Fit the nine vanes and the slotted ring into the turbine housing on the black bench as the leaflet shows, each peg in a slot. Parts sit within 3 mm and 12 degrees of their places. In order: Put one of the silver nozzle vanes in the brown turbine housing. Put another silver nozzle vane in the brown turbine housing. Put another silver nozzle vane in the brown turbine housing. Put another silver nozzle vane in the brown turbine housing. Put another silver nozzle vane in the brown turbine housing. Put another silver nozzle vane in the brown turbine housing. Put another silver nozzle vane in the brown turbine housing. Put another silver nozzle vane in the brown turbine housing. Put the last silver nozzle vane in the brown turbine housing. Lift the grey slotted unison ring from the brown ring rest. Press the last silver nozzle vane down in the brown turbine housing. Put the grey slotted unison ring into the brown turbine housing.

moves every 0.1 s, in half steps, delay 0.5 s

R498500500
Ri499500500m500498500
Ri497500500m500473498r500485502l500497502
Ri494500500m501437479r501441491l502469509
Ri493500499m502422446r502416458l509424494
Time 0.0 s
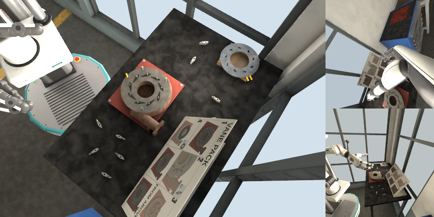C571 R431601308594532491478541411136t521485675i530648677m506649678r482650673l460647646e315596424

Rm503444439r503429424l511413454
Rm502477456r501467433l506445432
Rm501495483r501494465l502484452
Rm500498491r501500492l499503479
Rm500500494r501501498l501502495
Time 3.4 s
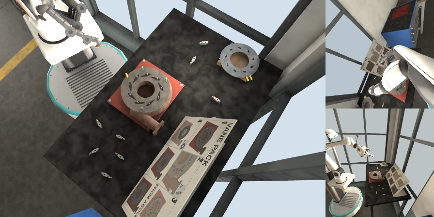C571 R466600345586550488467536413070t522503677i521628678m509562606r486557594l470556585e348595447

R507568536501506537500t500509486i502489481
R506584534500506533500t501508484i502490488
R504596529500504529500t500503492i502490496
R502604523501504525500t501505491i501494499
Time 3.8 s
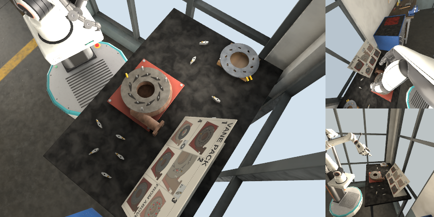C571 R466605353565574483451523416047t522518676i521611675m509562606r486557594l470556585e352592437

R502608519502504519500t502510494i501494500
R501606515501502515500t502511495i501495500
R500604512502502511500t501509498i500495500
R498606510502502509500t500505500
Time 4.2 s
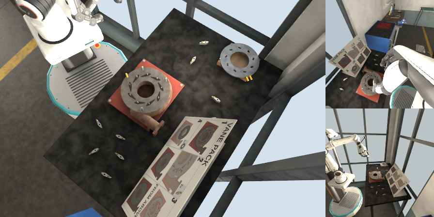C571 R466620360547586479443511418030t523529661i524598657m509562606r486557594l470556585e357591432

R499604506501500506500t500502500
R497598505t500501500
R495590503502500502500t500502500
R498572502t500500499i500497499r500500499l500500499
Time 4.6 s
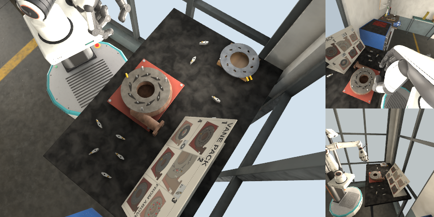C571 R466647364534592478440503420015t524540655i525590657m509561605r486557594l470556585e361590430

R498554502t501503498i501494498m500501497r500500496l500500497
R496534501t500501499i500499499m500501500r500500499l501500500
R496516499t500501500i500501500r500500501l500500501
R498504500t500500501
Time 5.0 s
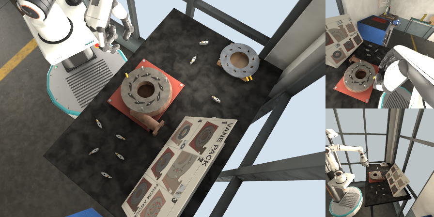C571 R466667365530593478439501420012t524542655i525589657m509561605r486557594l470556585e365590429

Rm500500501
hold
Rl501500500
hold
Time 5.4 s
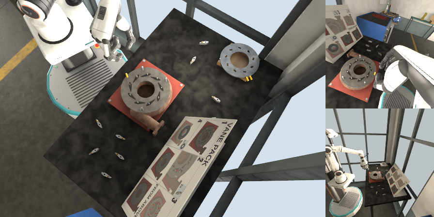C571 R466678365530593478439501420009t524544654i525588656m509562604r486557593l470556584e367590429

hold
hold
R496498497
hold
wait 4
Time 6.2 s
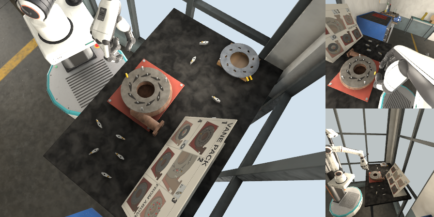C571 R466678365530593478439501420010t524544654i525588656m509562605r486557594l470556585e367590429

hold
R496496489500502500500
R495494475500502502500
R494496456502504502500
R492498437501506504500
R488500416501508506500
R487500402501508506500
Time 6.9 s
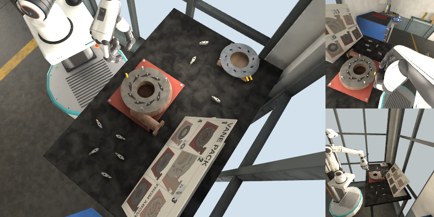C571 R466678364530593478439501421010t524544654i525588656m509562605r486557594l470556585e367590429

R486504395501508506500
R486508397499508506500
R486516397498510508500
R485522399498510508500
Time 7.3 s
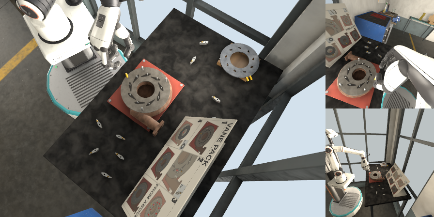C571 R465678353526594478437500423010t524544654i525588656m509562605r486557594l470556585e373590427

R487532402497508505500
R488542408497508505500
R488556418497508505500
R490568427497506504500
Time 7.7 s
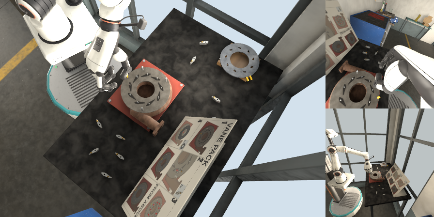C571 R462680328519596479431498427010t524544654i525588656m509562605r486557594l470556585e384591420

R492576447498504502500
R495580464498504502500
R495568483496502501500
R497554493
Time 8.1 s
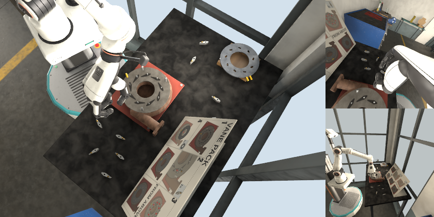C571 R459690307513597479427495432010t524544654i525588656m509562605r486557594l470556585e396596408

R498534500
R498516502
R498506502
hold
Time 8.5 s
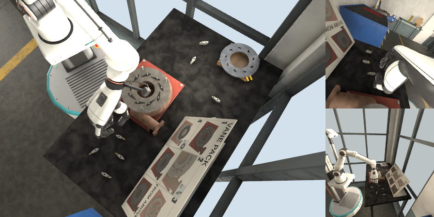C571 R458706298510597478426493433010t524544654i525588656m509562605r486557594l470556585e404601399

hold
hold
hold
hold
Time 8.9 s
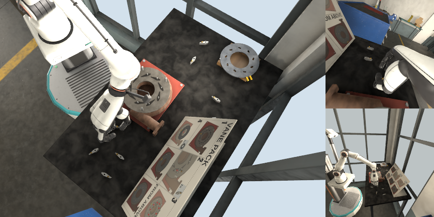C571 R458711297511597477426492433010t524544654i525588656m509562605r486557594l470556585e405602397

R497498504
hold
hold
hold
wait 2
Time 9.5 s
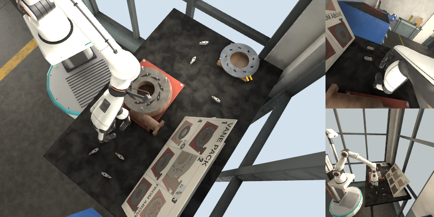C571 R458712297511597477426492433010t524544654i525588656m509562605r486557594l470556585e405602398

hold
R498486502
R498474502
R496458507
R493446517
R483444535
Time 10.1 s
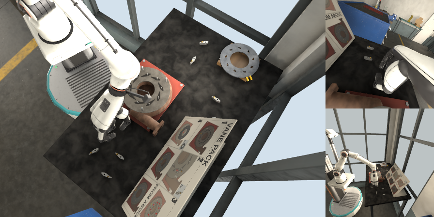C571 R458712297511597477426492433010t524544654i525588656m509562605r486557594l470556585e405602398

R476456550
R475474552
R479492543
R486502528
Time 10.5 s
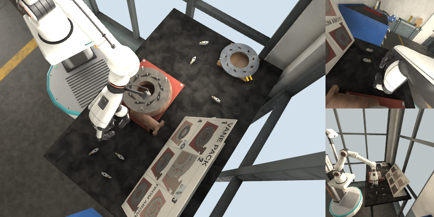C571 R457702300511597477426492433010t524544654i525588656m509562605r486557594l470556585e402600401

R491504515
hold
hold
hold
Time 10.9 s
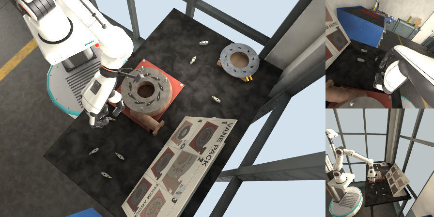C571 R453697310511597476426492433010t524544654i525588656m509562605r486557594l470556585e394595409

hold
hold
hold
R498496491
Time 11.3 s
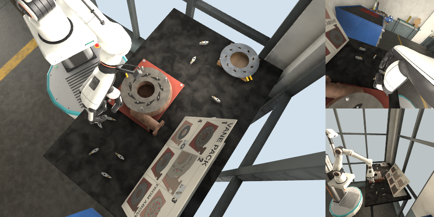C571 R452698311511597477426492433010t524544654i525588656m509562605r486557594l470556585e393594410

R496494479
R494494460500502500500
R493498444
R492500425500502500500
R491502413
R488504406498504500500
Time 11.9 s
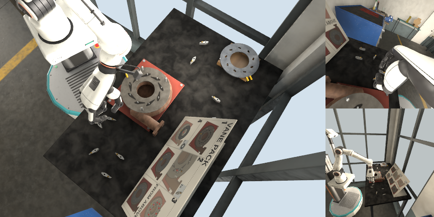C571 R452697310511597477426492433010t524544654i525588656m509562605r486557594l470556585e394595409

R488506406
R490512408498502500500
R489518410498502500500
R491528421496502499500
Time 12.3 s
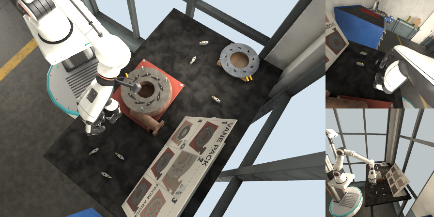C571 R450697296510597478425493435010t524544654i525588656m509562605r486557594l470556585e398599400

R493536433496502499500
R493540454496502499500
R495540475
R498526489
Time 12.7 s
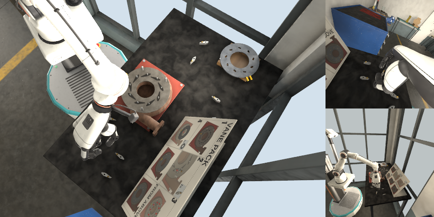C571 R449700275509597479423493436010t524544654i525588656m509562605r486557594l470556585e404607387

R500514498
R500504502
hold
hold
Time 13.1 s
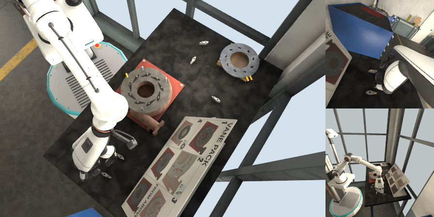C571 R447708262509597478422493437010t524544654i525588656m509562605r486557594l470556585e407614379

hold
hold
hold
hold
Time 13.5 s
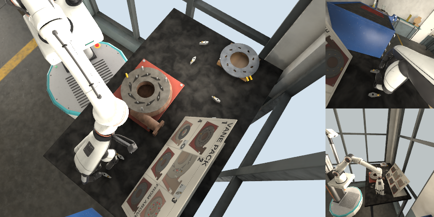C571 R447712261509597477422492437010t524544654i525588656m509562605r486557594l470556585e407615378

hold
R496504491
R491512482
R491518484
R493520493
R496520497
R498522500
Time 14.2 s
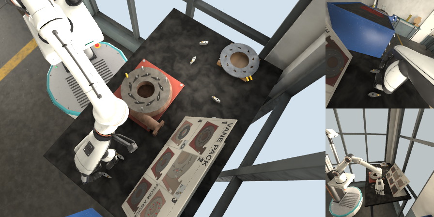C571 R447712260509597476422492437010t524544654i525588656m509562605r486557594l470556585e407615377

R498518502
R498510502
hold
hold
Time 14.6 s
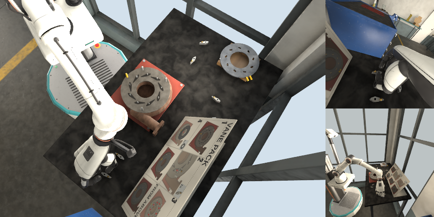C571 R446717258509597477422492437010t524544654i525588656m509562605r486557594l470556585e408618375

Rt499504501i500495500
R498504502500500500500t500504501
hold
Rt500502501i501495500
Rt500502501i501495500
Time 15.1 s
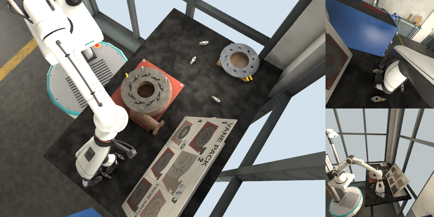C571 R446719258510597477422492437009t525545654i525588656m509562605r486557594l470556585e408618374

Ri501495500
Rt500503501i500498500
Rt500500499i500498499r500500499
Rt500502499i500497498m500500497r500500497l500500497
